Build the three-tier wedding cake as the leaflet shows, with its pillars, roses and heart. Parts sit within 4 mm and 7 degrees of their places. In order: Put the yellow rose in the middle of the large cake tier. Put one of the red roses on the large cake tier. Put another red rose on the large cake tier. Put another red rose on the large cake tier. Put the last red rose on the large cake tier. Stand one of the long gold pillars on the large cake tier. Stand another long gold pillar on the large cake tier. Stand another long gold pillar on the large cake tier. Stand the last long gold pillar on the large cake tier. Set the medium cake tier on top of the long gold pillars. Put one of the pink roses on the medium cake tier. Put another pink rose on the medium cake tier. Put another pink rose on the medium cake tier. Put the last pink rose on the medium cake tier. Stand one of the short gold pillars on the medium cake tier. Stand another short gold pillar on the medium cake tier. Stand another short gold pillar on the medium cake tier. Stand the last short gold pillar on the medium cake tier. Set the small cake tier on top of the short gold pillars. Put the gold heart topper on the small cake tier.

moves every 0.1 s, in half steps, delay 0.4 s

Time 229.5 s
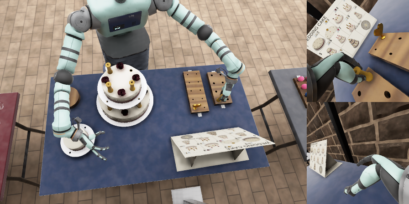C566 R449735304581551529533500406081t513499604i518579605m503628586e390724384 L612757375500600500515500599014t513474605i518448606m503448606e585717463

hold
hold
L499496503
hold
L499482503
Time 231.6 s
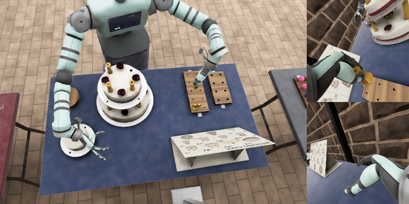C566 R449735304581551529533500406081t513499604i518579605m503628586e390724384 L562722381501600500559500581012t513473605i518448606m503448605e588706464

L398452513501528502500
L400450512500528500500
L401450514498528501500
L401452514499528503500
L402452514501528502500
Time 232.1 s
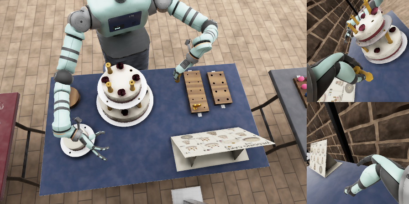C566 R449735304581551529533500406081t513499604i518579605m503628586e390724384 L535709384501600500578499562012t513473605i518448606m503448605e583699451

L402452514501528502500
L401452514501528502500e436472443
L401454514500528500500e430474445
L401456514498528501500
L415472513499524503500
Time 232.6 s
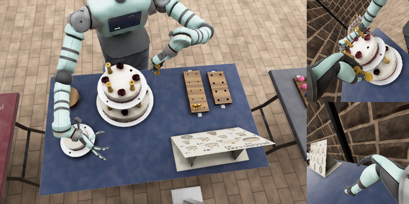C566 R449735304581551529533500406081t513499604i518579605m503628586e390724384 L507696387501600500592499539012t513473605i518448606m503448605e571689436

L440496510499518503500
L469508508501510502500
L491504504
L499500503498500501500
L501498504
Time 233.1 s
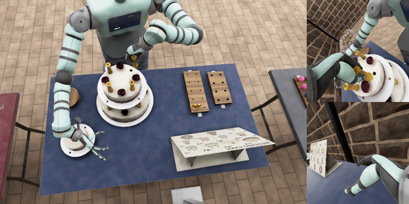C566 R449735304581550529533500406081t513499604i518579605m503628586e390724384 L481687390501600500599499515012t513473605i518448606m503448605e554683424

hold
L503510503
L507534506
L507542508
L504534505
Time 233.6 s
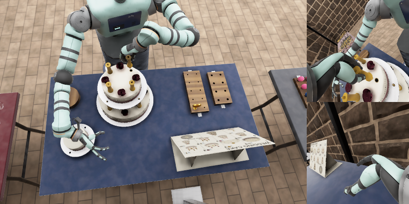C566 R449735304581550529533500406081t513499604i518579605m503628586e390724384 L478688390500600500599500512012t513473605i518448606m503448605e553683424

L501526504
L500524504
L501516504
Lt502483494i499513495m501506498
L501498502
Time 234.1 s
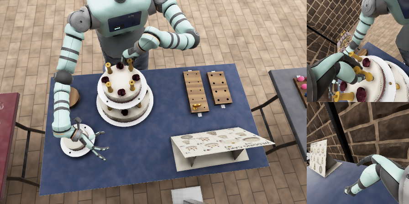C566 R449735304581551529533500406081t513499604i518579605m503628586e390724384 L479697391500600500599500512012t513473605i518448606m503448605e555691425

hold
L501498504
R496492506t500495500i500505500m500461519 Lt501491497i499506498m500503499
R486484509500502504500m500457520 L501496504t500499500i499500500m499500500
R476474509498504507500m500466512 Lt500501500i500499500m500499500
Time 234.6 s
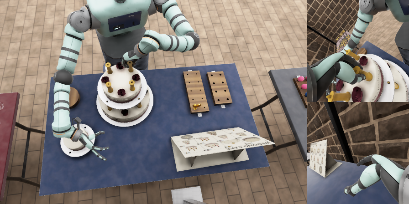C566 R449735304581551529533500406081t513499604i518579605m503628586e390724384 L479701391500600500599500512012t513473605i519449605m504448605e555693425

R471468507499504509500m500485502 Lt500501500i500498500m500498500
R472464500500502511500 Lt500501500i500498500m501498500
R477462491501500513500 Lt500502500i500497500m500497500
R481462484501498515500 Lt500508500i500492500m500492500
R482460481501496515500 Lt500513500i500488500m500487500
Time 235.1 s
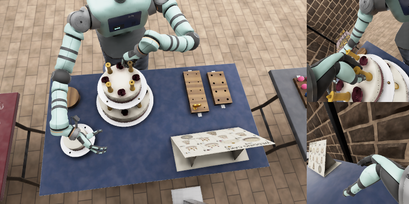C566 R445732305580554527531501405078t513495604i518584605m503588605e385722385 L479700391500600500599500512015t513475605i518447606m503447605e555693425

R484464485502494512500 Lt500516500i499484500m500484500
R486470490502494510500 Lt500518500i499483500m500483500
R490480495 Lt500518500i499483500m500482500
Lt500513499i500488499
L501480502
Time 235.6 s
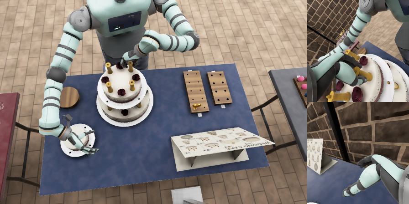C566 R439723300572563529533506406077t513495604i518584605m503584605e387710380 L479701391500600500599500512035t513484605i519437606m504436606e555693425

R502496506500500500500 L501450502
L503430497501496502500i500499500e489458494
L508426486502488506500
L512440474504478509500
R501494504 L515460466505472513500
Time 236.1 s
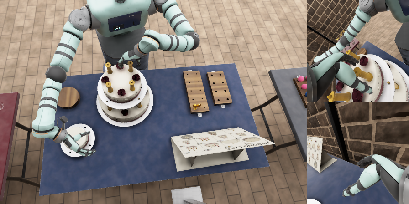C566 R437720299570565531534508406077t513495604i518584605m503584605e389706379 L479698391500600500599500512076t512505605i518417605m504416606e555689425

L517474459506468515500
R501496504 L516478458506468515500
L512478459505468513500
L510478458505468513500
L508476454505466513500
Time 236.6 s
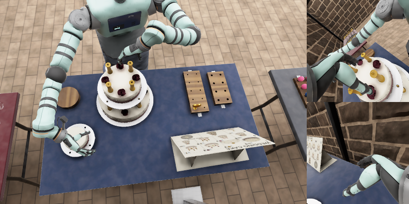C566 R437720299570565531534508406077t513495604i518584605m503584605e389706379 L481683384492600503595507530077t512505604i518416605m504416606e554681425

L507476452505466513500
L506476453507468512500
L503476452507468512500
L500476451505466513500
L500476449504466511500
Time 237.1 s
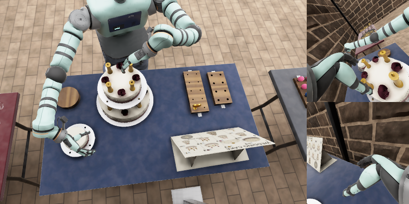C566 R437720299570565531534508406077t513495604i518584605m503584605e389706379 L484677371478597505580515558077t512505604i518416605m504416606e553679425

L500478444504466511500
L499480441504466511500
L498482445504468509500
L496486456502474506500
L498490473501484504500
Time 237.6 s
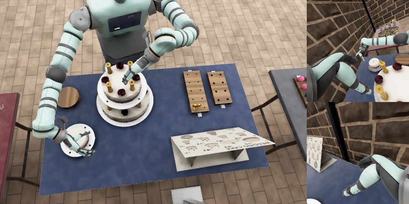C566 R437720299570565531534508406077t513495604i518584605m503584605e389706379 L484671355465594502556518581077t512505604i518416605m504416606e547673423

hold
L501498502498498501500
hold
hold
hold
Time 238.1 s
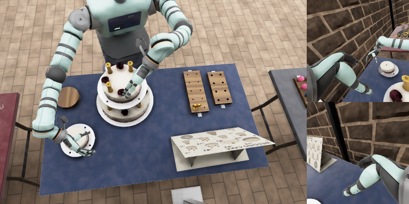C566 R437720299570565531534508406077t513495604i518584605m503584605e389706379 L483668343459591498535518592077t512505604i518416605m504416606e540669421

hold
R502496506 L502498506
hold
hold
L502496506
hold
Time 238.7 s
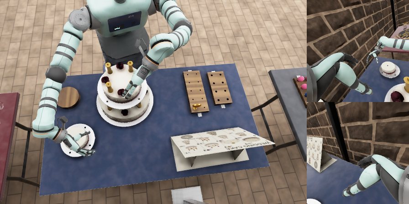C566 R437720299570565531534508406077t513495604i518584605m503584605e389706379 L483668343459591497534519592077t512505604i518416605m504416606e540669421

R502494506
Re518502495
Re528508496
Re532510494
Re534510493
Re532508494
hold
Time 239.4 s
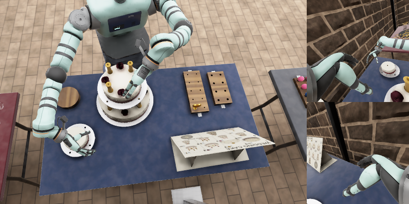C566 R437720299570565531534508406077t513495604i518584605m503584605e391708378 L483668343459591497534519592077t512505604i518416605m504416606e541669421

hold
hold
R500496504 B499498501
B496493504
B493486509
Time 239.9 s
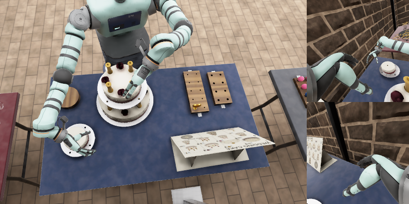C566 R437720299570565531535508406077t513495604i518584605m503584605e396711378 L483668343459591497534519592077t512505604i518416605m504416606e541669421

B489479513
B486473516
B483467520
R498496505 B480461524
B477455527
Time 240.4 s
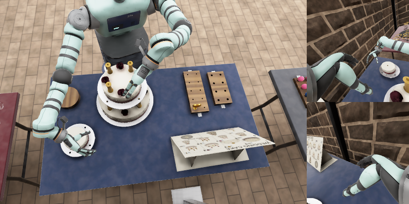C566 R437720299569565532536508407077t513495604i518584605m503584605e392710377 L482668344459591496533519593077t512505604i518416605m504416606e536669424

B475450529
B473446532
B472444534
B470441535
B469439536
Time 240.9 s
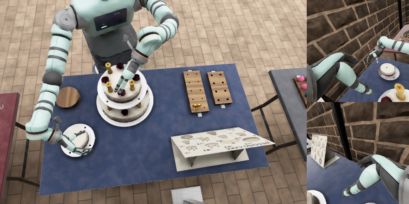C566 R430720300566565538544508411077t513495604i518584605m503584605e378711373 L471668349459591492524519595077t512505604i518416605m504416606e517669434

B469438537
B470438537
B470438537
B470439536
B471442535
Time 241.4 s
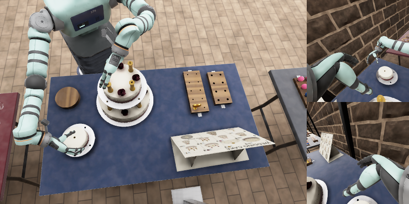C566 R420720300560565547556508418077t513495604i518584605m503584605e359710366 L454668354461591487511519598077t512505604i518416605m504416606e488669445

B472445533
B474449531
B476453528
B479457525
B481463522
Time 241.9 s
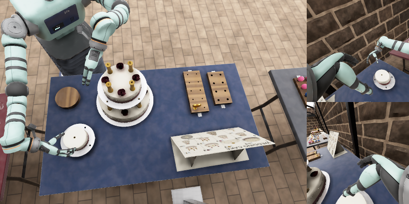C566 R410720298553565555567508426077t513495604i518584605m503584605e341710355 L436668356463591482497519598077t512505604i518416605m504416606e458669451

B484469519
B488476515
B491482511
B494489507
hold
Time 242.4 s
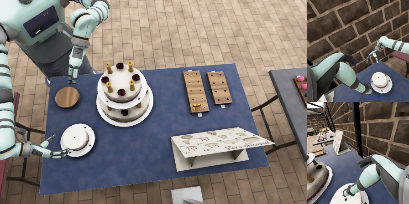C566 R403720296547564560574508433077t513495604i518584605m503584605e329710347 L423668357465591478488518598077t512505604i518416605m504416606e437669453

hold
hold
hold
hold
R495498504 L497498503
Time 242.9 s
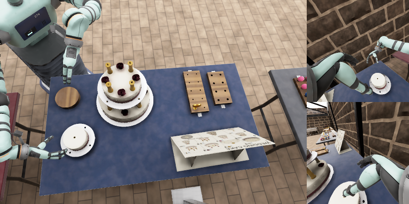C566 R401720296546565561576508435077t513495604i518584605m503584605e327710344 L420668357466591477485519597077t512505604i518416605m504416606e432669454

R500512504e506512498 L501512502e500522489
R503532503501500502500e503536492 L505532502501500502500e506550483
R503548501e499558485 L506550500e514568482
R503552501e494566485 L504552499e520568484
R499544503e492562484 L499542503e518562487
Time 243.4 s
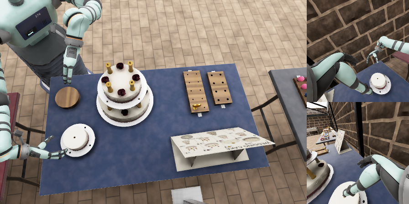C566 R401721296546565561576508435077t513495604i518584605m503584605e326712344 L420668357466591477485519597077t512505604i518416605m504416606e432671453

R496528506e487554482 L495530508e517552489
R495514508e485546478 L491516510e515542488
R497496508499500498500e488524481 L493500509499500498500e508522488
R498488505e496502491 L495492508
hold
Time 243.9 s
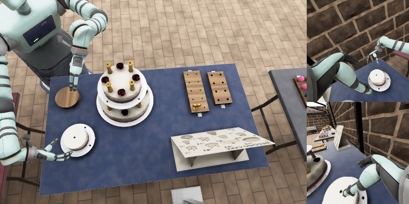C566 R402735295545565562576509435077t513495604i518584605m503584605e323729340 L421682356465591478484518597077t512505604i518416605m504416606e438689450

hold
hold
R501500502m500505500
Rm500514497
Rm500515496
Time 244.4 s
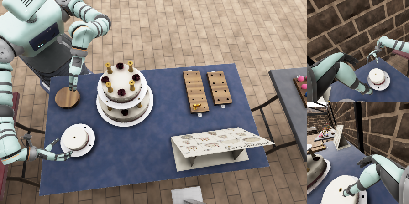C566 R401735296545565561576508435077t513495604i518584605m503584605e320732338 L420683357466591477485518597077t512505604i518416605m504416606e439691449

Rm501515495
Rm501515494 L500496504
Rm500514493
Rm500511494
Rm500508496 L499498503
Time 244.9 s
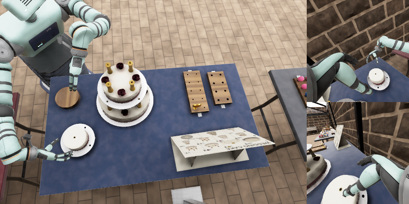C566 R401735296545565561576508435081t513495604i518584605m503597602e320732338 L420683357466591478485518597077t512505604i518416605m504416606e439691449

Rm500505498
Rm500504498
Rm500504498
Rm500504498
Rm500504498 Lm500493499
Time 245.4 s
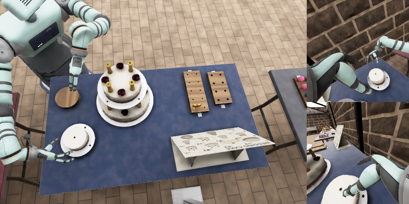C566 R401735296545565561576508435081t513494604i518584605m504616594e320732338 L420683357466591478485518597077t512505604i518416605m504416606e439691449

Rm500504498 Lm500491498
Rm500504498 Lm500491498
Rm500504497 Lm500491498
Rm500504496 Lm500491497
Lm500491497
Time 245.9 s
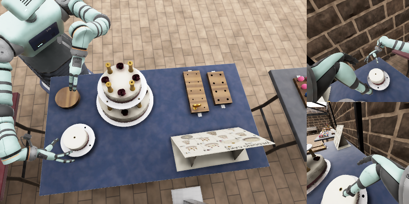C566 R401735296545565561576508435081t513494604i518584605m504623590e320732338 L420683357466591478485518597079t512505604i518416605m504410605e439691449

Lm500491496
Lm500491496
Lm500492496
Lm500492495
Lm500493496
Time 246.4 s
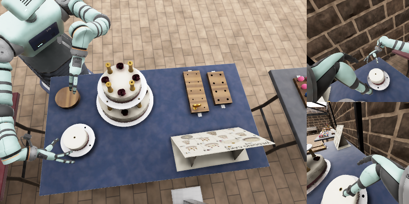C566 R401735296545565561576508435081t513494604i518584605m504628586e320732338 L420683357466591478485518597081t512505604i518416605m504396601e439691449

Lm500495497
Lm500496498
hold
Re522508507 Lm500497499
Re537516512 Lm500497499
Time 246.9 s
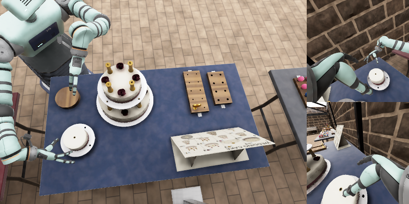C566 R401735296545565561576508435081t513494604i518584605m504629586e320733338 L420683357466591478485518597081t512505604i518416605m504384594e439691449

Re542518514
Re544514515 Lm500497498
Lm500497497
Lm500497497
hold
Lm500499500
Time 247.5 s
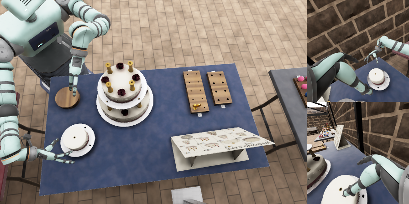C566 R401735296545565561576508435081t513494604i518584605m504629586e327737340 L420683357466591478485518597081t512505604i518416605m503380592e439691449

hold
R499496503 L500498504m500499500
R494504500499498498500 L500520494499492503500m500498498
R487514499497498499500 L499546481498480507500m500498498
R483524496498498501500 L498568471500472511500m500498498
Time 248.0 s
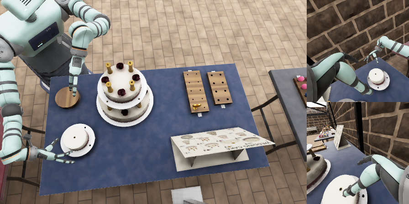C566 R401735296545565561576508435081t513494604i518584605m504629586e328737341 L420683357466591478485518597081t513505604i518416605m503376589e439691449

R480530493498496501500e503506503 L495584465501468513500
R480532493496496501500e504508505 L495592464499466515500
R483532494 L493594464497466514500m500499499
R483532496496500501500 L489596466497466514500
R483534496496500500500 L489598466498464516500
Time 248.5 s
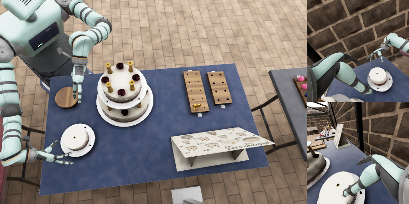C566 R398741294544565562577507437081t513494604i518584605m504629586e327739341 L420698350464589471465516592081t513505604i518416605m503373587e440700448

R486534497496500500500 L490598469496466517500
R489536498 L492600473493466515500
R490536497496502500500 L493598477493466515500
R490536497 L497596482494466517500
R492530501496502500500 L502596489494468517500
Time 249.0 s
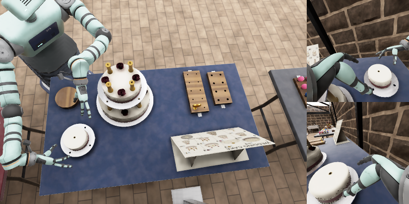C566 R394752292543567560578505437081t513494604i518584605m504629586e324743343 L417726339463582457435510575081t513505604i518416605m503373586e436715445

R496522501 L504594494492470518500
R497510503498502501500 L506578500491474516500
R499500503 L508558505494480513500e482532505
L507532506497488508500e492514501
hold
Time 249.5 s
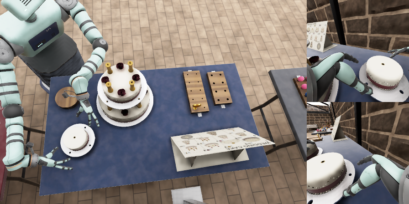C566 R392762291545569557577503436081t513494604i518584605m504629586e323747345 L417754333466573441414501551081t513505604i518416605m503372586e428734444

hold
hold
hold
hold
hold
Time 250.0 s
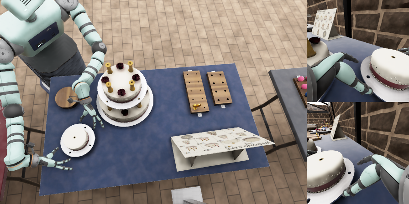C566 R392762290545569556576503436081t513494604i518584605m504629586e323747345 L419762333468569435409497542081t513505604i518416605m503372586e427739445

L501494502
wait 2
R498516507 L498518507
R498536507 L498538507
R500540506 L500542504
R500536506 L498536501
R504524509 L495524498
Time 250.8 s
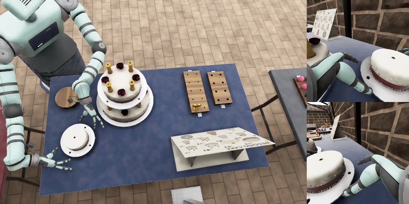C566 R392763290545569556576503436081t513494604i518584605m504629586e323748345 L419762333468569435409497542081t513505604i518416605m503372586e426739445

R507508512 L493510494
R508500516 L492500490
R510496520 L491496486
R509496518 L493496488
R508496514 L492496490
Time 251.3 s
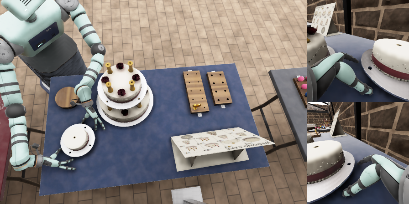C566 R392773292545569556577503436081t513494604i518584605m504629586e323751347 L418773333468569435409497542081t513505604i518416605m503372586e423743445

R506494511
L498496501
hold
hold
hold
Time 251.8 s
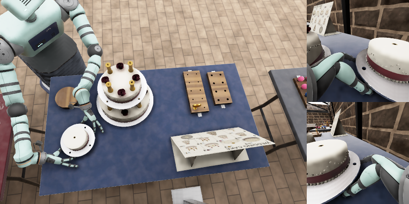C566 R395773295545569556576503436081t513494604i518584605m504629586e323754349 L416773329468569435409497542081t513505604i518416605m503372586e419741441

hold
hold
hold
R501496502
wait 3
R500490504 L499492503
R500486504 L499488503
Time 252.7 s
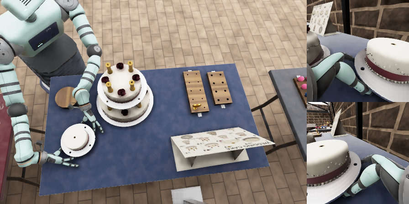C566 R395773295545569556577503436081t513494604i518584605m504629586e323754349 L416773329468569435409497542081t512505604i518416605m503372586e419741441

R500484504 L499484503
R500480506 L497482503
R500476506 L496478501
R500472506 L496472501e501480491
R502466506 L496466501500500500500e503478490
R501464504 L498464501e502484493
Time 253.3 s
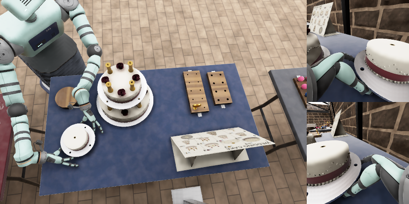C566 R395771296545569556577503436081t512494604i517584605m504629586e323754349 L416771328468569435409497542081t512505604i517416605m503372586e420740441

R500476504 L499476503
hold
hold
hold
R500478504 L497476503
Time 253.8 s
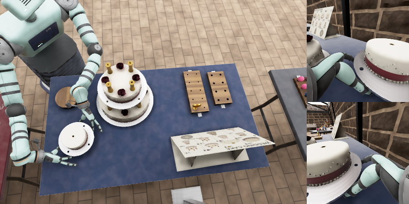C566 R396764296545569556576503436081t511494604i517584605m504629586e323752347 L416765328468569435409497542081t512505604i517415605m503372586e421737440

R500456504 L497454503
R500430506e512476487 L499430503
R500410506 L499410503
R500402504 L499400503
R500402504 L497402503e505446485
R500400504 L499402503
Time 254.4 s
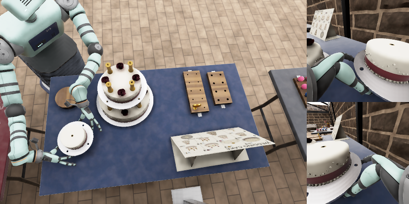C566 R395758296545569556576503436081t511494604i517584605m504629586e323749346 L416758328468569435409497542081t512505604i517415605m503372586e423734440

R503402507 L502400506
R512408521500502500500 L511404517
R523412532499504498500 L524412529499504498500
R532418544499504498500e528474496 L537420540
R539426552500504500500 L545424545500504500500
